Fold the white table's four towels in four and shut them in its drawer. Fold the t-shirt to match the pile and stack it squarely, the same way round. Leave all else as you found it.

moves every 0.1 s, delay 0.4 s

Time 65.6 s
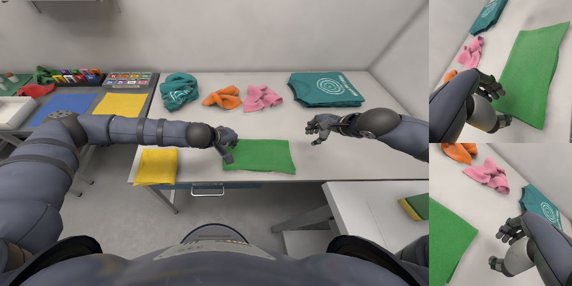C557 R593620337500600500498500600035t515522624i521572625m504572625r488573622l472575609e641556248 L514634330506600505427508432033t515477625i521429625m504428625r487428622l472426609e413576306 E500556

R525488522 L499507505501517497500e504479506
R525488523t500501500r500499500l500499500 L499508505500517497500t500499500r500501500l500501500e507478507
R525490523i500499500m500499500 L499508506501516497500i500501500e508491505
R524491522 L500510506501516497500e502513499
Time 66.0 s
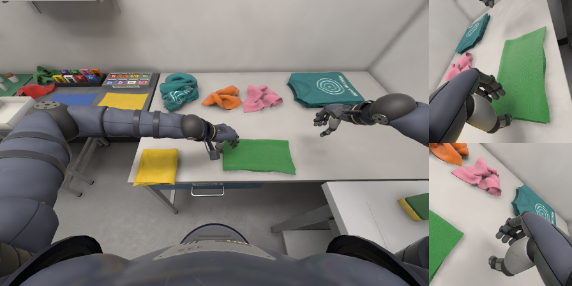C557 R602615344500600500498500600034t515523625i521572625m504571625r488572622l472574609e641556250 L514635332510599504412511454033t515477625i521429625m504429625r487429622l472426609e411569307 E500556

R524493522 L499513503501516498500
R522496522 L499516501501516498500
R517498518 L499520500501511498500
R512499512 L500523499
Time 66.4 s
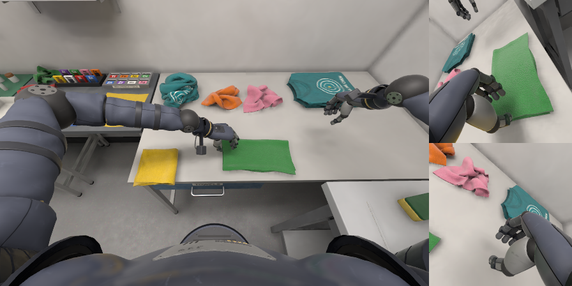C557 R612611354500600500497500600032t515524624i521571625m504571625r488571622l472573609e640556254 L514639334515599503404515478032t515477625i521429625m504429625r488429622l472427609e413562309 E500556

R507499506 L500516499
L500506499500500500500
Lt500501500
hold
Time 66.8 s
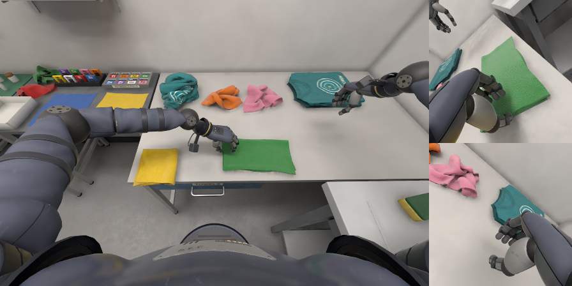C557 R622608363500600499497500600031t515524624i521570625m504570625r488571622l472573609e638557261 L514646335519598500402519499031t515476625i521430625m504429625r488430622l472427609e414575306 E500556

hold
Lt500502500
Lt500498500i500501500m500501500r500505500l500505500
Lt501487497i500507499m500504499
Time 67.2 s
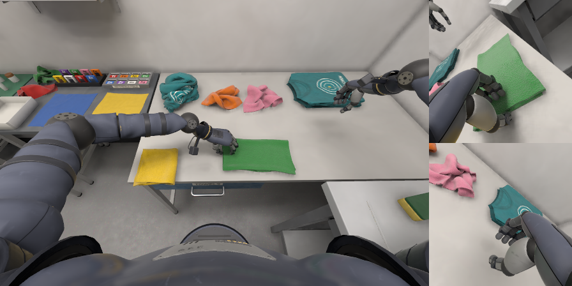C557 R623608365500600500498500600031t515524624i521570625m504570625r488571622l472573609e638558262 L514649335519598500402519500030t515475624i521430625m504429625r488430622l472427609e415578306 E500556

L500502500t502475493i499513497m500507498
Lt503472490i499515496m500508497r500503500l500503500
R500500500 Lt502484494i500510497m500507498r500503500l500503500
Lt500492497i500507498r500504500l500504500
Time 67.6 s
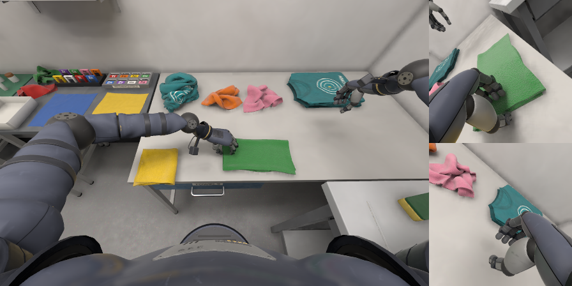C557 R623608365500600500498500600031t515524624i521570625m504570625r488571622l472573609e638558262 L514649335519598500402519500027t515473624i521432625m504430625r488433622l472431610e415578306 E500556

Lt500496499i500506499m500503500l500504500
Lt500495499r500503500
Lt501487495i500511497m500505499l501502500
Lt501485494i500513496m500506499r500503500l501502500
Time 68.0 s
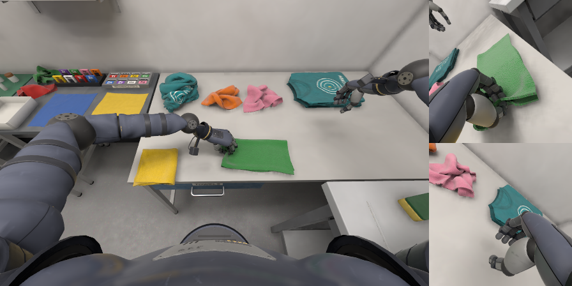C557 R623608365500600500498500600031t515524624i521570625m504570625r488571622l472573609e638558262 L514650335519598500402519500003t517456619i521439624m504437623r488436622l472434610e415579305 E500556

Lt502477488i499518494m500508498l500502500
Lt502475486i499520492m500509497r500503500l500502500
Lt503472483i499522491m500509496r500503500l500503500
L500500500t503471483m501509497r500503500
Li499523491l500503500
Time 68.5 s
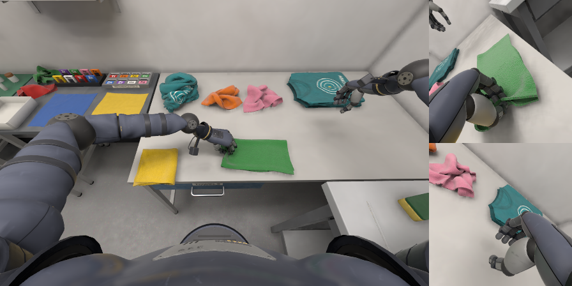C557 R623608365500600500498500600031t515524624i521570625m504570625r488571622l472573609e638558262 L514650335519598500402519500002t518456620i521439624m504440624r488440622l473438610e415579305 E500556

Lt503471482i499524490r500502500
Lt504470482i501525490m500509496r500502500l500502500
Lm500510496r500502500l500502500
Lt501469481i495525489r500502500
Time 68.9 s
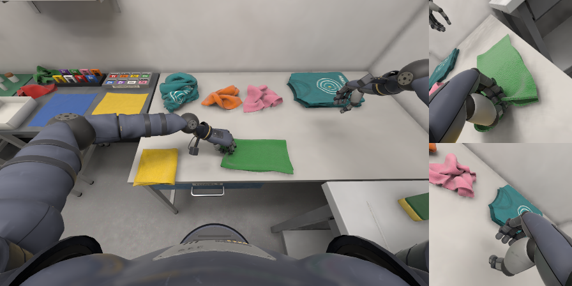C557 R623608365500600500498500600031t515524624i521570625m504570625r488571622l472573609e638558262 L514650335519598500402519500000t517455620i520439625m504443624r487443622l473442610e415579305 E500556

Lr500502500
Li500527489m501509496l500501500
hold
hold
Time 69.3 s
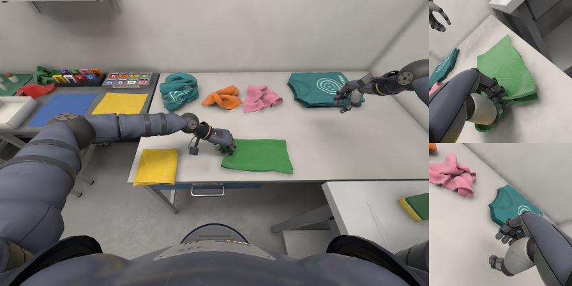C557 R623608365500600500498500600031t515524624i521570625m504570625r488571622l472573609e638558262 L514649335519598500402519500000t518454621i521439626m504445624r487445622l472444610e415579306 E500556

Lt503468480i499527488m501510495r500501499l500501500
hold
L501496500t503468480r500501500
L504490499r500501500
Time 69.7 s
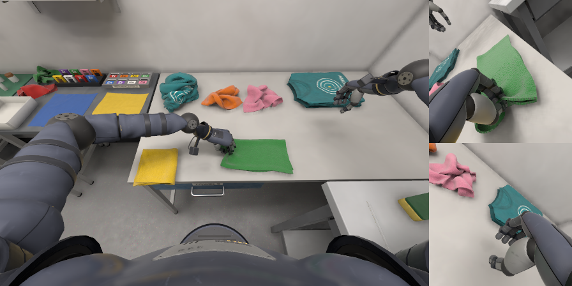C557 R623608365500600500498500600031t515524624i521570625m504570625r488571622l472573609e638558262 L514649335519598500402519500000t518454621i521439626m504445624r487447622l472445610e415579306 E500556

L508483499i498528488l500501500e504486506
L511478500500500501500e506480508
L512477500e509481509
L513477499500500501500m500510495r500501500
L515477499t503467479
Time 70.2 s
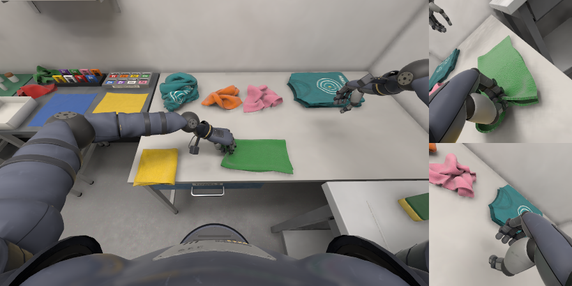C557 R623608365500600500498500600031t515524624i521570625m504570625r488571622l472573609e638558262 L515648335519598500402519499000t518454621i521439626m505445624r487448622l472446610e415577306 E500556

L516478500500500501500
L518480500
L518482499500500501500i497528487l500501500
L512489499
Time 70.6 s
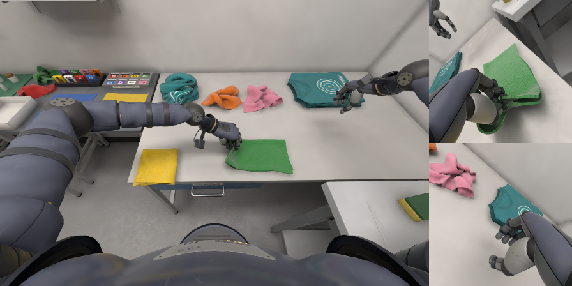C557 R623609365500600500498500600031t515524624i521570625m504570625r488571622l472573609e638558262 L520638335518598500402518499000t519454621i522439626m504446624r487449621l472447610e418569310 E500556

L505495500
hold
L499500500
hold
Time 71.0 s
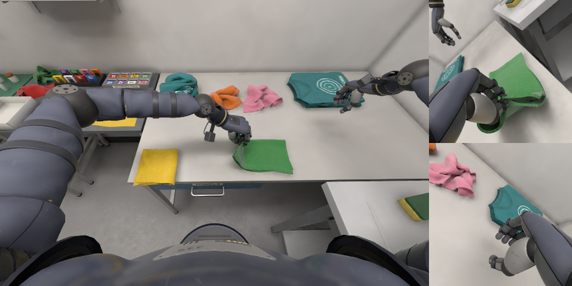C557 R623608365500600500498500600031t515524624i521570625m504570625r488571622l472573609e638558262 L527629335516599500401516500000t519454621i522439626m504447624r487449621l472447610e424563313 E500556

hold
hold
hold
hold
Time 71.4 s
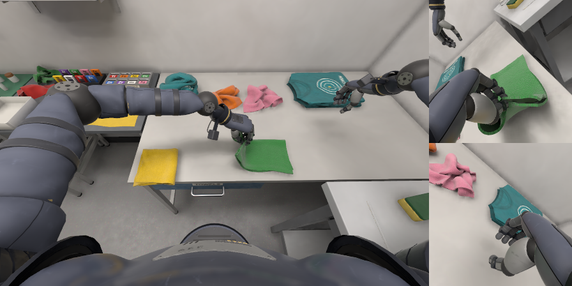C557 R623608365500600500498500600031t515524624i521570625m504570625r488571622l472573609e638558262 L529628335516599500401516499000t519454621i522439626m504447624r487449621l472448610e425563313 E500556

hold
L509494500e509493503
L519488500500500501500
L525486499
L526489499500500501500
L525492499500500501500
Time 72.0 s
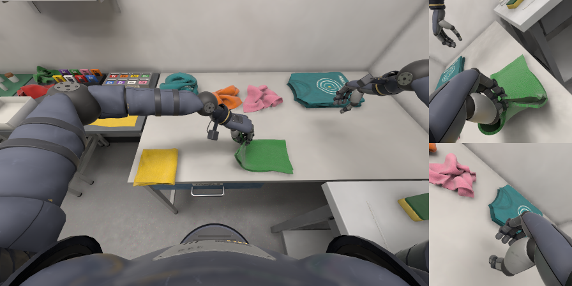C557 R623608365500600500498500600031t515524624i521570625m504570625r488571622l472573609e638558262 L529628335516599500401516499000t519454621i522439626m504447624r487449621l472448610e425563313 E500556

L525495500
L526499500500500501500e527496502
L526503499
L526506499501500501500
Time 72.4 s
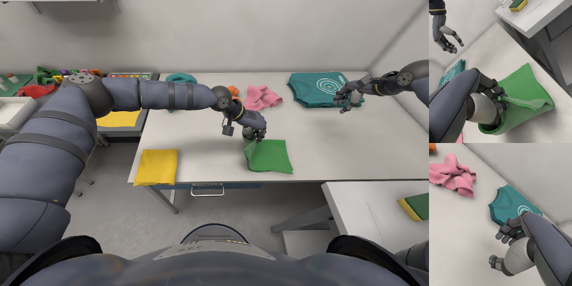C557 R623609365500600500498500600031t515524624i521570625m504570625r488571622l472573609e638558262 L540623335515599500401515500000t519454621i522439626m504447624r487449621l472448610e434559315 E500556

L525508499501500501500
L523509499
L522511499500500501500e522518495
L521515499e521525493
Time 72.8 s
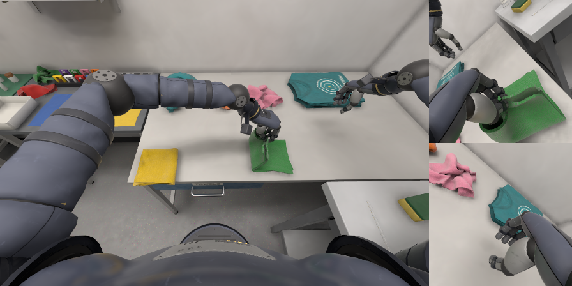C557 R623608365500600500498500600031t515524624i521570625m504570625r488571622l472573609e638558262 L551623335513599499401513500000t519454621i522439626m504447624r487449621l472448610e446558316 E500556

L519518500500499501500e521525492
L517520500e520524491
L516521499501500501500e520524489
L514522499e520524488
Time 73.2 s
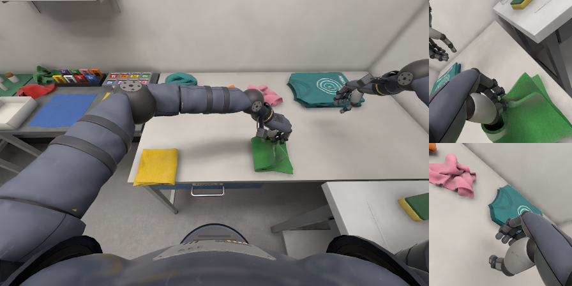C557 R623608365500600500498500600031t515524624i521570625m504570625r488571622l472573609e638558262 L561628335511599499401511500000t519454622i522440626m504447624r487449621l472448610e457563315 E500556

L512522499e517522488
L509518500500500501500e513515489
L506512500
L503506500m501509496
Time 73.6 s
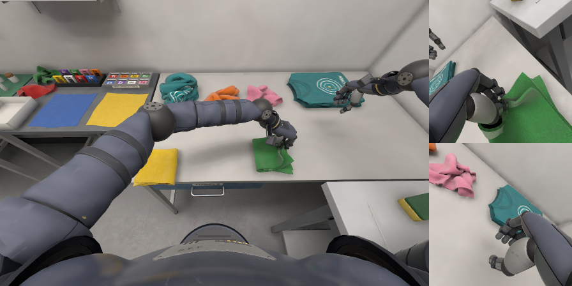C557 R623609365500600500498500600031t515524624i521570625m504570625r488571622l472573609e638558262 L569637335510600500400510500000t519454622i522440626m504447624r487449621l472448610e466575311 E500556

hold
hold
Lt502466479r500501500
hold
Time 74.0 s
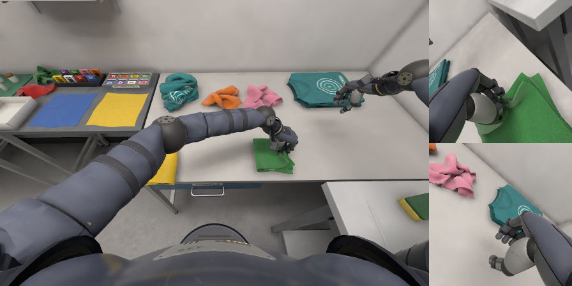C557 R623609365500600500498500600031t515524624i521570625m504570625r488571622l472573609e638558262 L572644335509600499400509500000t519455622i522440626m504447624r487449621l472448610e473582307 E500556

hold
Lt502470482i497526489m501508496r500499500l500499500
L500500500500500501500t499485493i498517494m500502499r500496500l500496500
L500500500500500502500t497510501i498500498m500490501r500485501l500487500
L501499500500500503500t496511502i498502499m500494501r500491500l500493500
L501499500500500503500t496521502i499493498m500485501r501491499l501488500
L501499500500500503500t497514502i500497499m500496500r500498500l501496500
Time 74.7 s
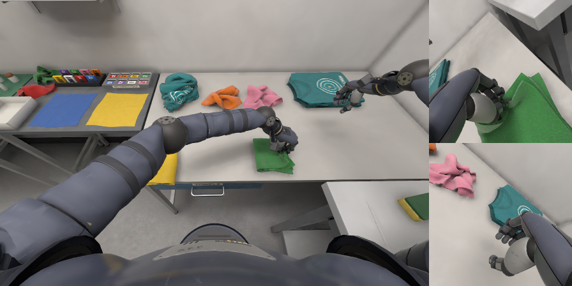C557 R623608365500600500498500600031t515524624i521570625m504570625r488571622l472573609e638558262 L572644335509600500400509500000t519454622i522439627m504447624r487450622l472448610e473582307 E500556

L501498500500500503500t499514501i500489500m500490500r500490500l501491500
L502498499500500503500t500503500i500496500m500498500r500494500l500495500
Lt501504500i500493501m500493500r500491500l500492500
L501499500501500501500
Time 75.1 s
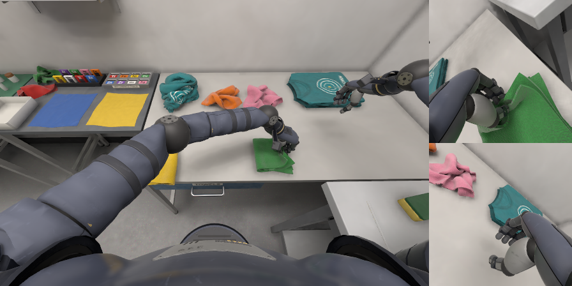C557 R623608365500600500498500600031t515524624i521570625m504570625r488571622l472573609e638558262 L573644335504600499400504499018t515469624i521437625m504436625r488438621l472436610e476580306 E500556

L501498500500500501500
Li500499500
L500500500500500500500
hold
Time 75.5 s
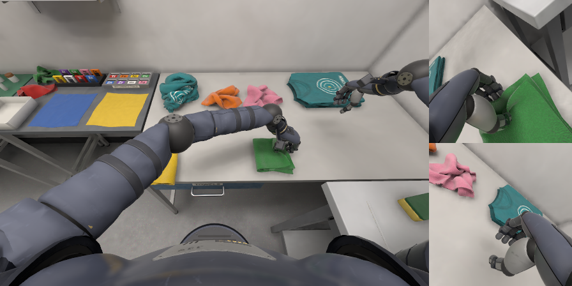C557 R623608365500600500498500600031t515524624i521570625m504570625r488571622l472573609e638558262 L573643335501600499400501499030t515476624i521431625m504431625r488431621l473429610e478579306 E500556

hold
hold
hold
L499499500
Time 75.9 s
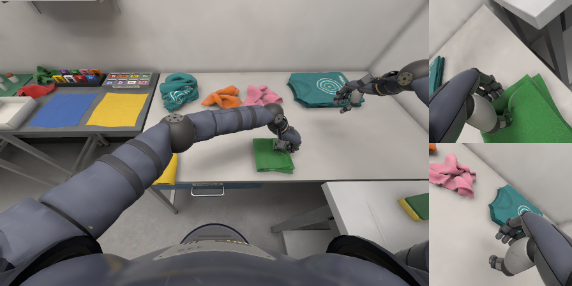C557 R623608365500600500498500600031t515524624i521570625m504570625r488571622l472573609e638558262 L574643335500600500400500499036t515478624i521428626m504427625r488427622l473425610e479579306 E500556

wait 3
L502489499500499500500
L502476499500497500500
L494465500500492500500e481484512
L483461500500487500500
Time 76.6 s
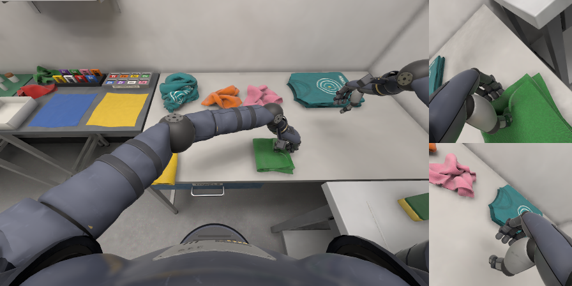C557 R623608365500600500498500600031t515524624i521570625m504570625r488571622l472573609e638558262 L573643335500600500400500499036t515479624i521428626m504427625r488427622l473425610e478579306 E500556

L474466501500484500500
L468475501500484500500e462487513
L463482504499484500500e460496509
L459485507499484500500e459495507
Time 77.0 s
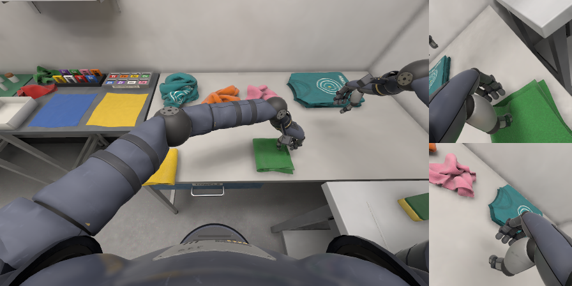C557 R623609365500600500498500600031t515524624i521570625m504570625r488571622l472573609e637558262 L573634335500600500400500493036t515479624i521428626m504427625r488427622l473425610e474574309 E500556

L455487510499484500500
L451488511499485500500
L449490513500485501500
L448491515500484501500
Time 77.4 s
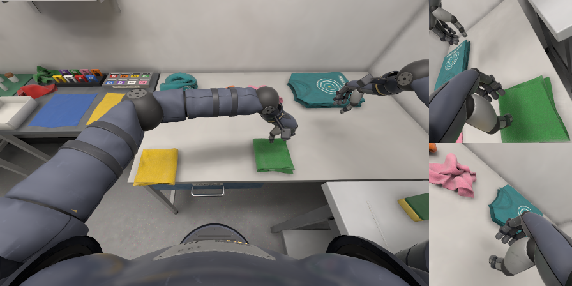C557 R623608365500600500498500600031t515524624i521570625m504570625r488571622l472573609e638558262 L560622335500600500405501470036t515479624i521428626m504427625r488427622l473425610e458568315 E500556

L448493516499484500500
L449494516499485500500e460492492
L450495515500486501500
L452496514501486500500
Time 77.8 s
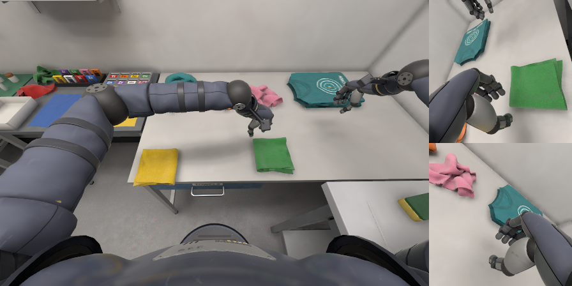C557 R623608365500600500498500600031t515524624i521570625m504570625r488571622l472573609e638558262 L538617340501600500415501448036t515479624i521428626m504427625r488427622l473425610e438565315 E500556

L453497515501486500500
L453497516501486500500
L454496516502486499500
L454497516502486499500e470496483
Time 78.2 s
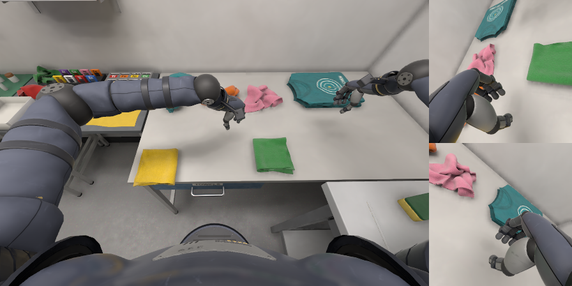C557 R623609365500600500498500600031t515524624i521570625m504570625r488571622l472573609e638558262 L513613347501600501431501428036t515479624i521428626m504427625r488427622l473425610e415563309 E500556

L454498517502486499500
L454498519502486499500
L454499519502487499500
L456499519502487500500
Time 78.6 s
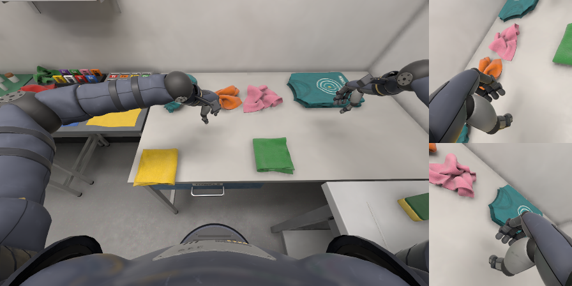C557 R623609365500600500498500600031t515524624i521570625m504570625r488571622l472573609e638558262 L495612353502600503446504416036t515479624i521428626m504427625r488427622l473425610e404563304 E500556

L465499515501489500500
L476499510501493500500e492496493
L488500505501496500500
hold
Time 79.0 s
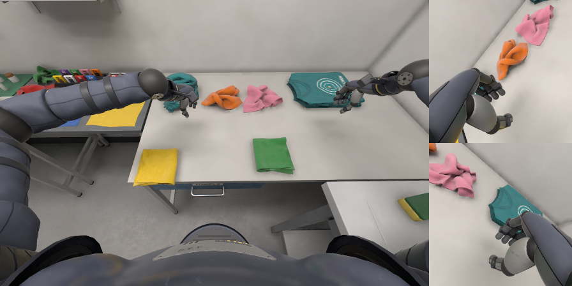C557 R623608365500600500498500600031t515524624i521570625m504570625r488571622l472573609e638558262 L475611361503600507465507407036t515479624i521428626m504427625r488427622l473425610e393562296 E500556

hold
hold
hold
hold
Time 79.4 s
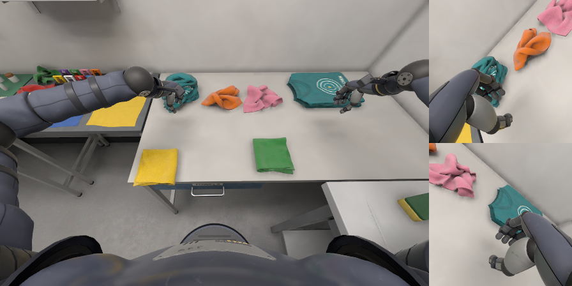C557 R623609365500600500498500600031t515524624i521570625m504570625r488571622l472573609e638558262 L463611366502600509477509403036t515479624i521428626m504427625r488427622l473425610e389562292 E500556

L501499500
hold
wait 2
B504500500
B517500500
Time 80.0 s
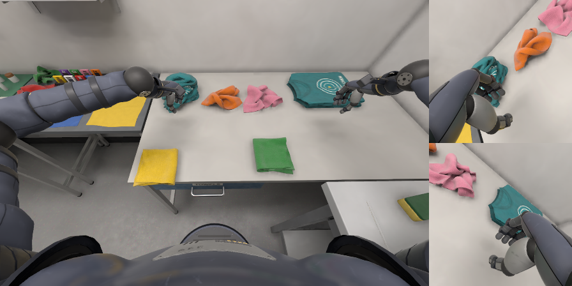C557 R623609365500600500498500600031t515524624i521570625m504570625r488571622l472573609e638558262 L463611366502600509477509403036t515479624i521428626m504427625r488427622l473425610e389562292 E500556

L500501501 B532500500
B543500500
B547500500
B542500500
B529500500
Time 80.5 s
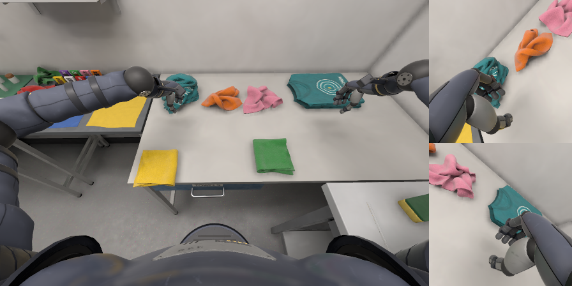C556 R623608366500600501498499600031t515524624i521570625m504570625r488571622l472573609e638558264 L463610366502600509477510403036t515479624i521428626m504427625r488427622l473425610e389562294 E500556

B513500500
hold
hold
hold
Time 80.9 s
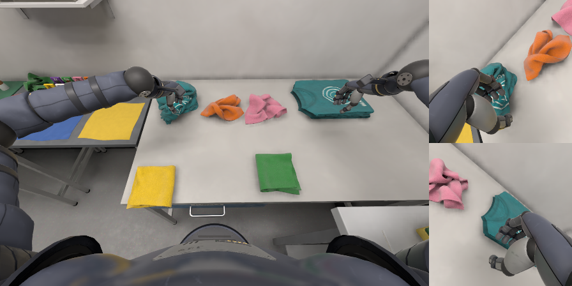C557 R623609364500600499498501600031t515524624i521570625m504570625r488571622l472573609e638558260 L463612365502600508477508403036t515479624i521428626m504427625r488427622l473425610e389561290 E500556

hold
hold
hold
hold
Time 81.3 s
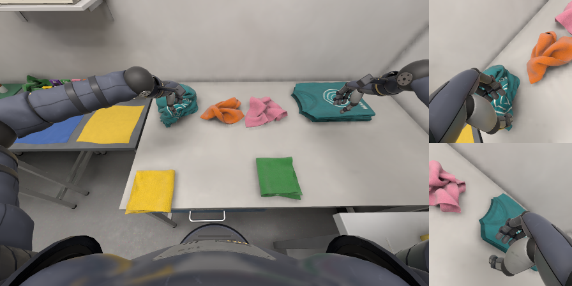C557 R623608365500600500498500600031t515524624i521570625m504570625r488571622l472573609e638558263 L463611366502600509477509403036t515479624i521428626m504427625r488427622l473425610e389562294 E500556

R499499498501500500500t500499500 L513499500
R497501501502499500500i500501500m500501500 L527501505500499500500m500501500
R496504504503498500500 L540503508500498500500
R496506504503498500500t500499500r500501500l500501500 L549504509500498500500i500501500r500501500
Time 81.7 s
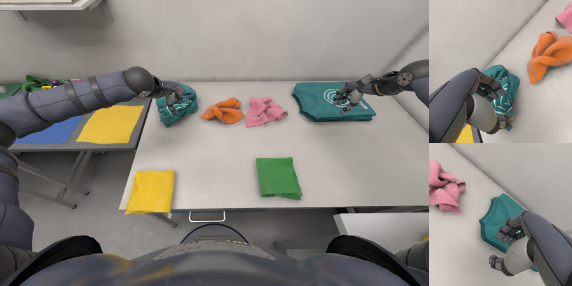C557 R623609365500600500498500600031t515524624i521570625m504570625r488571622l472573609e638558261 L463611366502600508477509403036t515479624i521428626m504427625r488427622l473425610e389561292 E500556

R495506504504498500500 L552505508500498500500e544504527
R493506506505498500500t500499500i500501500m500501500 L551507507500498500500t500499500e545502524
R492507508504498501500 L549509506501498500500
R491508509504498501500t500499500r500501500l500501500 L548510506501498500500l500501500
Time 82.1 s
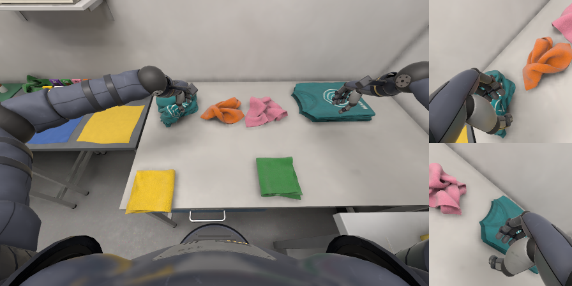C557 R622609366500600503496497600033t515523624i521571625m504571625r488571622l472573609e638558261 L474612368502600509478509403036t515479624i521428626m504428625r488427622l473425610e397563299 E500556

R491509511504498500500 L547512506500498500500
R491509511504498500500t500499500i500501500m500501500 L546512505m500501500r500501500
R491510511504498500500r500501500 L545513504501498500500e545506506
R490510512504498500500t500498500i500501500m500501500r500502500l501502500 L544514504501498500500t500499500i500501500m500499500e547504504
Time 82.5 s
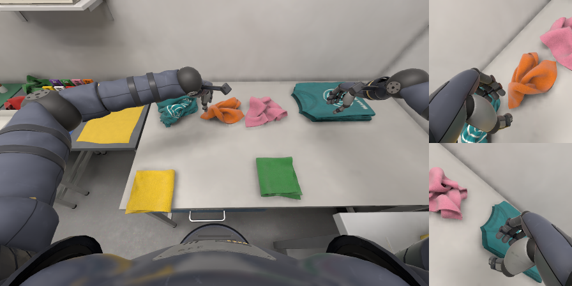C557 R619612369499600509493491599034t515522624i521571625m504572625r488572622l472574609e638559262 L496615372502600509481509402034t515478624i521429626m504428625r488428622l473425610e416565310 E500556

R489511513505498500500i500501500m500501500 L542517504501498500500m500501500
R488512515505496501500t500498500i500502500m500502500r500502500l500502500 L541521504500498500500m500500501r500501500l500501500
R488514517505495501500 L540527503500498500500m500501500
R488515519505495501500t500498500i500502500m500502500r500501500l500501500 L537531502501498499500m500501500
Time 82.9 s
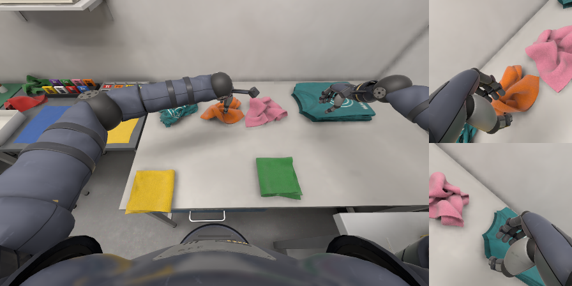C557 R615616373498599515490485598036t515522624i521572625m504572625r488573622l472574609e636562265 L517620374501600508484509402034t515478624i521429626m504429625r488428622l473426610e437569314 E500556

R490513516504496500500l500501500 L528527502
R492508512503498500500 L519519501501499500500
R496504506502499500500 L509509500
R498501501
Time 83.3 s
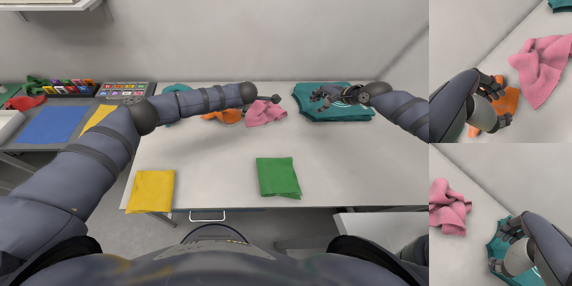C557 R610622380496598521485478596040t515520624i521574625m504574625r488575622l472577609e633565270 L535630376501600508487508401033t515477624i521429626m504429626r488429622l473427610e458574313 E500556

hold
L499500500
hold
hold
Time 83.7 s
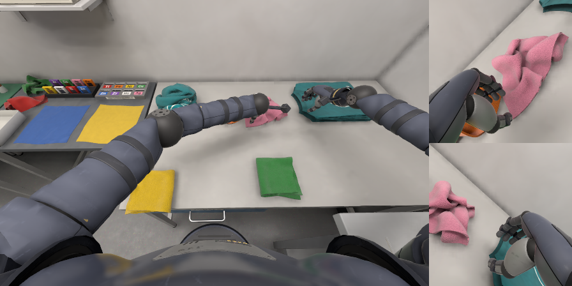C557 R606626386495597525481474595042t515518624i521575625m504575625r488575622l472577609e630569275 L544638377501600509488509401032t515477624i521430626m504430625r488430622l473427610e471578309 E500556

hold
hold
hold
R492502501503499501500t500501500i500499500m500499500 L501500501499503500500
R484505504506498501500i501500500m500499500r500498500l500498500 L502502503499506500500
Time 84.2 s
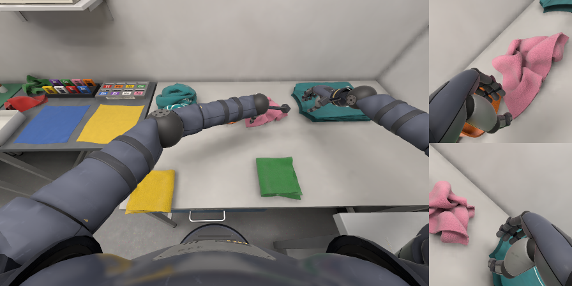C557 R606626386495597526481474595042t515518624i521575625m504575625r488575622l472577609e631569275 L544638377501600509488509401032t515477624i521430626m504430625r488430622l473427610e471578309 E500556

R478510506508497502500t501506500i500497500m500498500 L502504504499508500500
R475515509511496503500t500503500i500497500m500497500r500497500l500497500 L503507504498510500500
R477520510512496503500t501508499i500496500 L502511503498511500500
R481522510511496502500t499500500i500498500 L502513502499511500500
R486525511508497502500t500499500 L500516501499508500500
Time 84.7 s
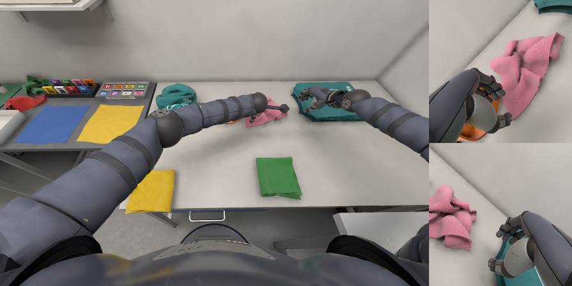C557 R602627387493595531479468592041t515519624i521575625m504575625r488574622l472576609e630570275 L545639378501600508482508402032t515477624i521430626m504430625r488430622l473427610e471578309 E500556

R489527511505499501500 L500517500499504500500
R493523510 L500516500
R497518507 L500513500
R500508504 L500507500
